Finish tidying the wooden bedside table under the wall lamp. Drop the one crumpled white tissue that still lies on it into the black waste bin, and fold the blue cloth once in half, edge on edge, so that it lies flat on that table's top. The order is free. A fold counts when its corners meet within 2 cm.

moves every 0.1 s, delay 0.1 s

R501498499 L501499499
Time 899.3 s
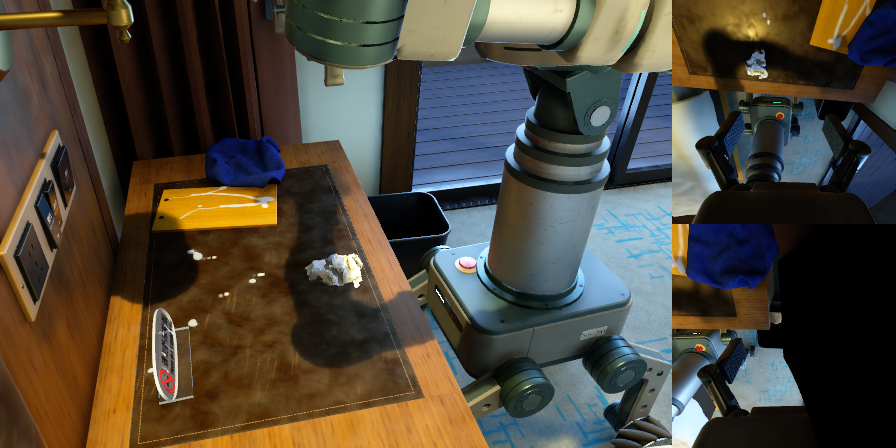C534 R468581553500600500475500597096e539540589 L495569446500600499475501597096e503524368

hold
hold
hold
hold
hold
hold
hold
hold
hold
hold
hold
hold
hold
hold
hold
hold
hold
hold
hold
R501498500
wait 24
B495504502
B484513505
B472523509
B464530511
B461532512
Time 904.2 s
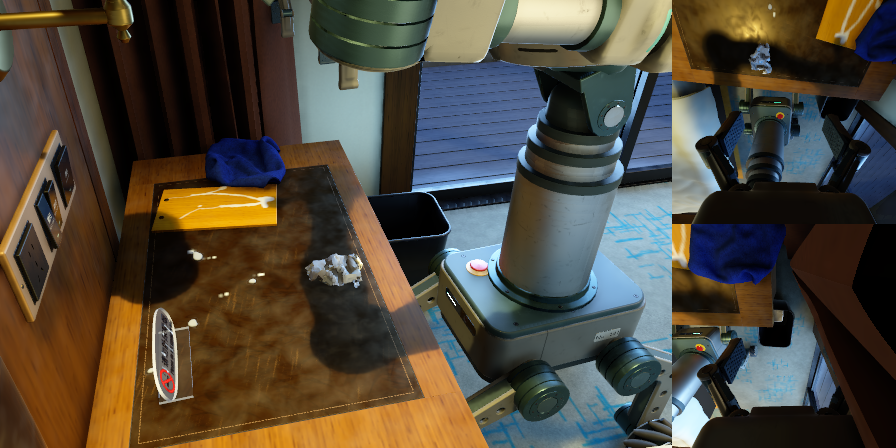C534 R474582549500600500473500596096e544540585 L502569442501600498473502596096e512524362

B464530512
B471523509
B483512505
hold
hold
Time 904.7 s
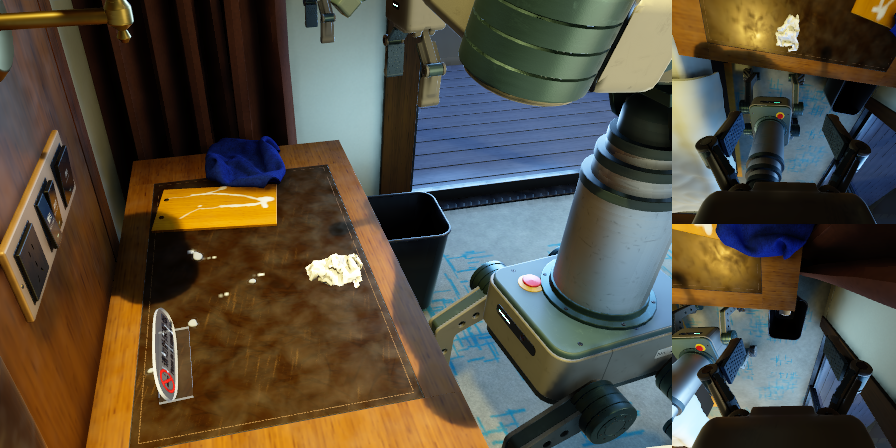C534 R492580533499600501470499595096e560540575 L524568428500600500470500595096e535524351

hold
hold
L503497498
hold
hold
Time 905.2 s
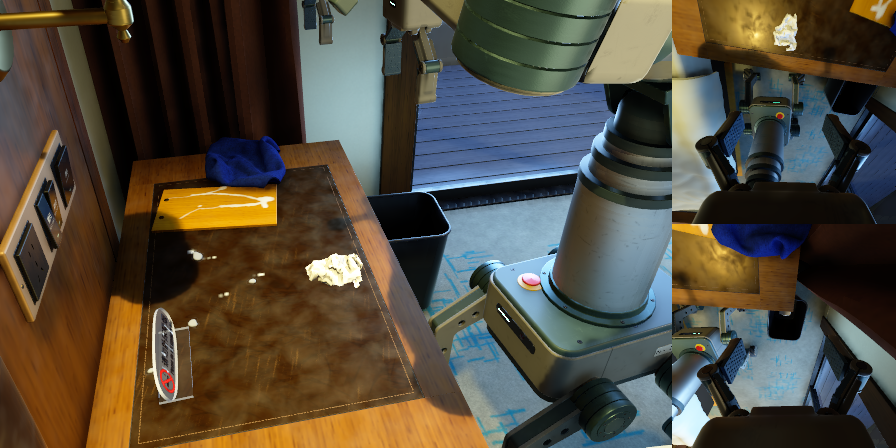C534 R491582536500600500470500595096e560540575 L523568430500600499470501595096e534523352

hold
hold
hold
hold
hold
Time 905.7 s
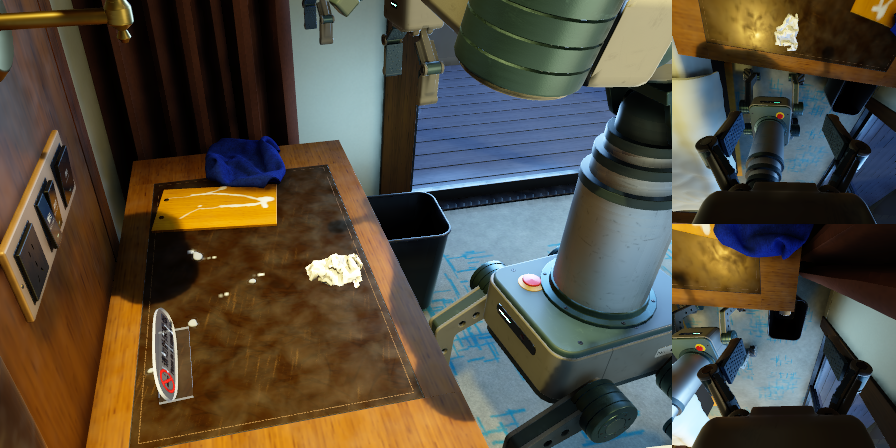C534 R491581535500600500470500595096e560540575 L523568429500600499470501595096e535524352

hold
hold
hold
hold
hold
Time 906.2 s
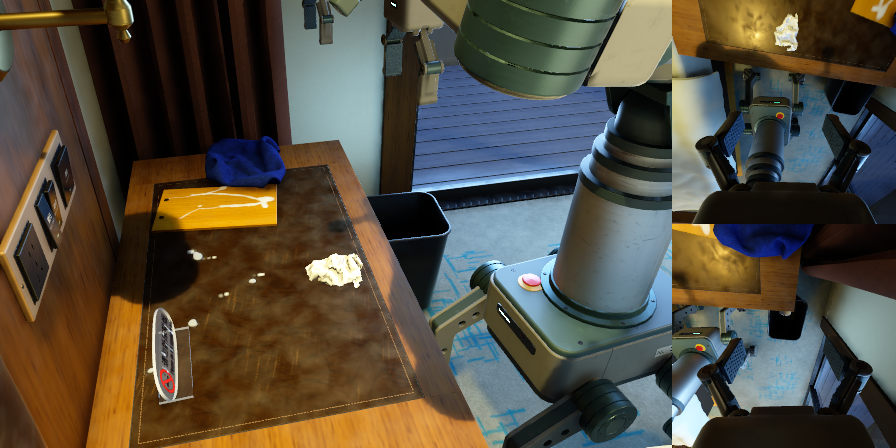C534 R491581535500600500470500595096e559540575 L523568429500600499470501595096e535524352

hold
hold
hold
hold
hold
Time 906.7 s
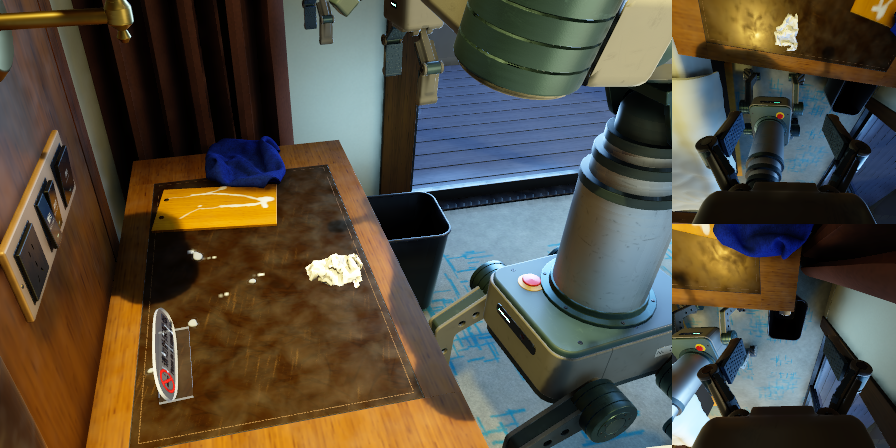C534 R491581535500600500470500595096e559540575 L523568429500600499470501595096e535524352

hold
hold
Re497506498
hold
Re496508498
